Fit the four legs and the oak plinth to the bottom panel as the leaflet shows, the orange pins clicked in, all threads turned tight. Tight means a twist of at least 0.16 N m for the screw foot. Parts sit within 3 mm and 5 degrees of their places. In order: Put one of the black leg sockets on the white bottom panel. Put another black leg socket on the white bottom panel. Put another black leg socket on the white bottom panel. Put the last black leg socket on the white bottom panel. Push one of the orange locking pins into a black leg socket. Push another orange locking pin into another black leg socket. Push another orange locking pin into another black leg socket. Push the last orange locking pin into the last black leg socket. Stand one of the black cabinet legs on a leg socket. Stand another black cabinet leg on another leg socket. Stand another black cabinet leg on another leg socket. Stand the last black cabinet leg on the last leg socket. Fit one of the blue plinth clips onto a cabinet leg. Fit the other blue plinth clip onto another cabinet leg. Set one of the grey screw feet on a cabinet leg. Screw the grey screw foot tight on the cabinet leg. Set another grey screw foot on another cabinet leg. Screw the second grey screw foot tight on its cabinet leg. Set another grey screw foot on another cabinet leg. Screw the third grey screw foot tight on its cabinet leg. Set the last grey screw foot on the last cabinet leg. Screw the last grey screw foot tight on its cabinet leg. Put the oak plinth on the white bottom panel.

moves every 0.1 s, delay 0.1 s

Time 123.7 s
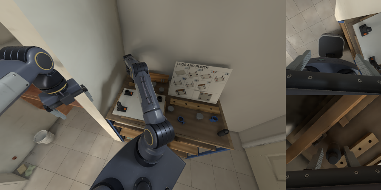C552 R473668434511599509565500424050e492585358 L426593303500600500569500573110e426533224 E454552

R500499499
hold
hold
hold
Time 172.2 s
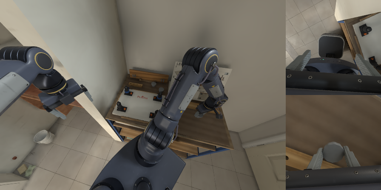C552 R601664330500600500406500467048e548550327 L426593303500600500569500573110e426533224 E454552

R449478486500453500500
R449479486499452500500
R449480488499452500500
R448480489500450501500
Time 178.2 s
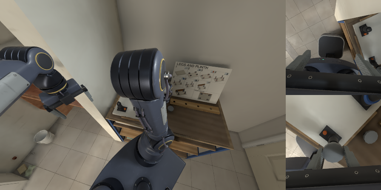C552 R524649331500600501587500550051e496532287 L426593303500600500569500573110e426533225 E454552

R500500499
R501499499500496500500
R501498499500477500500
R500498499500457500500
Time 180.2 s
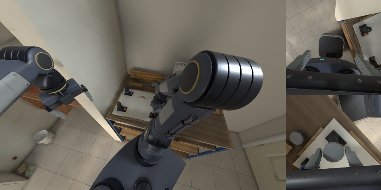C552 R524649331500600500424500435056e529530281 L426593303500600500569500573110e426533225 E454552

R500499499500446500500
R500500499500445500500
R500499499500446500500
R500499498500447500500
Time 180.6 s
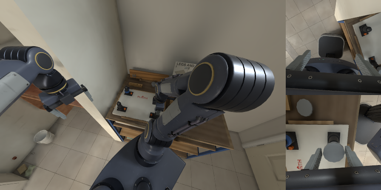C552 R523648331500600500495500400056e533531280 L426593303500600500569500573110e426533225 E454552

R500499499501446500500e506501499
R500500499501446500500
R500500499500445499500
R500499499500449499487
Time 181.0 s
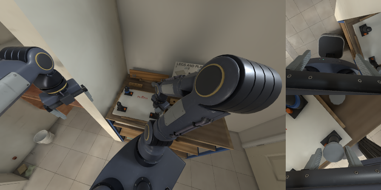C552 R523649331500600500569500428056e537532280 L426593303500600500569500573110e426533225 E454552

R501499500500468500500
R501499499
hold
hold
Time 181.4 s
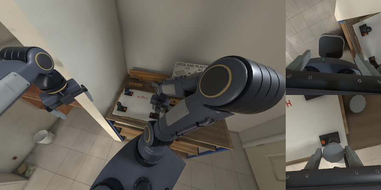C552 R523649331500600500592500460051e539533280 L426593303500600500569500573110e426533225 E454552

hold
R500500499500504500500
R500500499500524500493
R500500499500547500504
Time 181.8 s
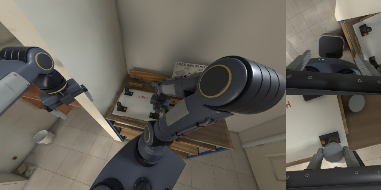C552 R523649331500600500589500454048e539533280 L426593303500600500569500573110e426533225 E454552

R500501499500558500500
R500501499501559500500e488497501
R500501499501559501500
R499501499500558501500
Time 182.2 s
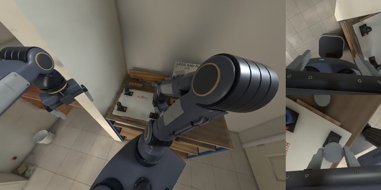C552 R524649331501600500523500403048e535532280 L426593303500600500569500573110e426533225 E454552

R499501500500558501500
R500501500501558500500
R500501500501558500500e487498501
R500501500501558500500
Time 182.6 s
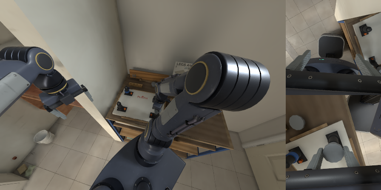C552 R523649331500600500431500428048e530530281 L426593303500600500569500573110e426533225 E454552

R500501500500559500500
R500501500501559501500
R500501500501560501500
R500501500500559500500
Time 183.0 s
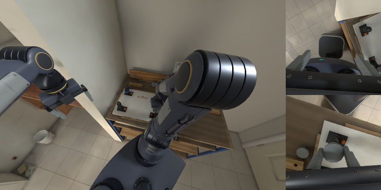C552 R523649331500600500400500498048e526530281 L426593303500600500569500573110e426533225 E454552

R500501500500558500500e484498504
R500501499501557501500
R500501499501558501500
R500501500500559501500
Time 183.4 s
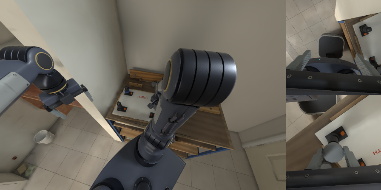C552 R523649331500600500435500576048e520529282 L426593303500600500569500573110e426533225 E454552

R500501500500558501500
R500501500501558500500e477500505
R500501499501559500500
R501500499501559500500
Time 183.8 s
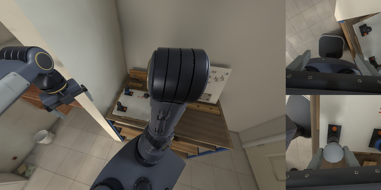C552 R523649331500600500519500598048e512529284 L426593303500600500569500573110e426533225 E454552

R501500500501558500500
R501501500500555500500
R501501499500533500500
R500500499501512500500
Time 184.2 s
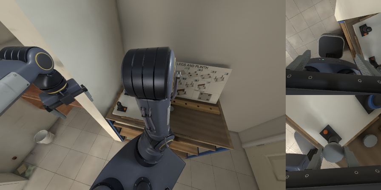C552 R524649331500600500584500554048e501531286 L426593303500600500569500573110e426533225 E454552

hold
hold
R501500499500499500510
R501500499500499500508
hold
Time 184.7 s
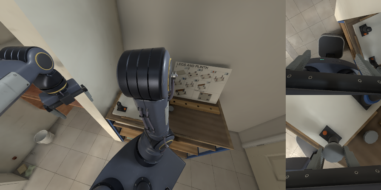C552 R523649331500600500587500550048e499531286 L426593303500600500569500573110e426533225 E454552

hold
hold
hold
R500500499500496500500
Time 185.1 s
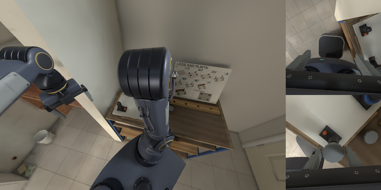C552 R523649331500600500586500550056e499531286 L426593303500600500569500573110e426533225 E454552

R500499499500476500500e509498497
R500499499500453500500
R501499499501443500500
R501499499500441500500
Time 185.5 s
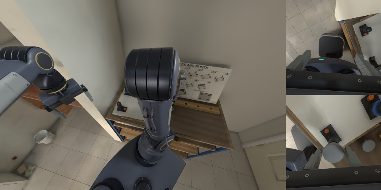C552 R523649331500600500563500577056e504530285 L426593303500600500569500573110e426533225 E454552

R500499499500442499500
R500500499500441499500
R501500499500442500500
R501499499500441500500e516500498
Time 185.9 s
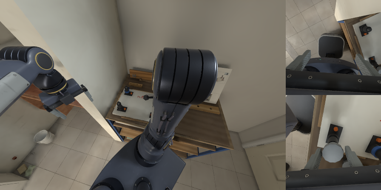C552 R523649331500600500480500598056e515529283 L426593303500600500569500573110e426533225 E454552

R500499499500441500500
R500500498500442499500
R500500499500443499500
R500499499500441500500
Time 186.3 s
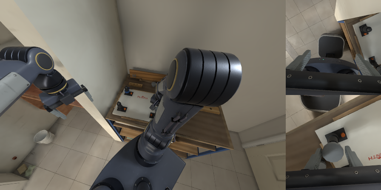C552 R523649331500600500411500545056e523529282 L426593303500600500569500573110e426533225 E454552

R501499499500442500500
R501499499500442500500
R500499499500442499500e508502499
R500499499500441499500
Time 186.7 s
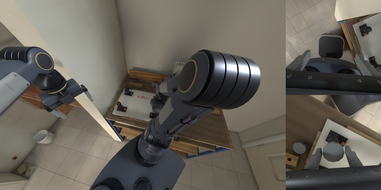C552 R523649331500600500408500460056e529530281 L426593303500600500569500573110e426533225 E454552

R500500498500442500500
R500500499500442500500
R500500499500441499500
R500499499500441499500
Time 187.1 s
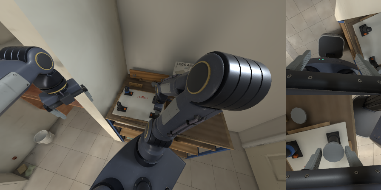C552 R523649331500600500474500403056e533531281 L426593303500600500569500573110e426533225 E454552

R500499499500441500500e507502499
R501499499500442500500
R500499499500442500500
R500499499500446500487
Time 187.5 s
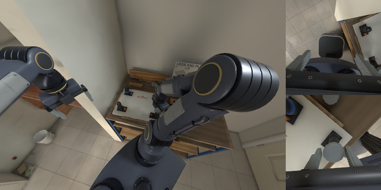C552 R523649331500600500559500419056e537532281 L426593303500600500569500573110e426533225 E454552

R500500499500466500500
R500500499500488500500
hold
hold
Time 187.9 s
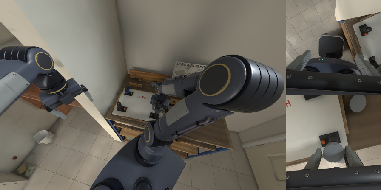C552 R523649331500600500591500460056e539533281 L426593303500600500569500573110e426533225 E454552

hold
R500499499501504500500
R500500499501525500493
R500500499500547500504
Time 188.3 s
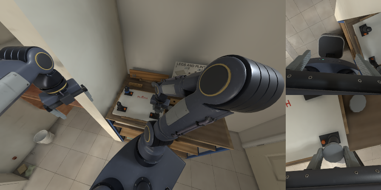C552 R523649331500600500591500458048e539533281 L426593303500600500569500573110e426533225 E454552

R500500499500557500500
R500500499500559500500e488497501
R500500499500560501500
R500500499500558501500
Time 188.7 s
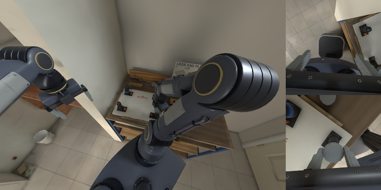C552 R523649331500600500524500403048e534531281 L426593303500600500569500573110e426533225 E454552

R500500499500559500500
R500500499500558500500
R500500499500558500500
R500500499501559500500e488497502
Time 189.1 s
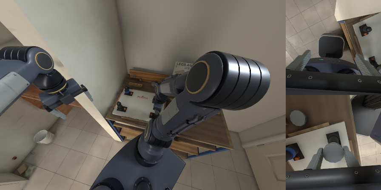C552 R523649331500600500448500414048e532531281 L426593303500600500569500573110e426533225 E454552

R500500499501560501500
R500500500500559501500
R500500500500558501500
R500500500500559500500e486499501
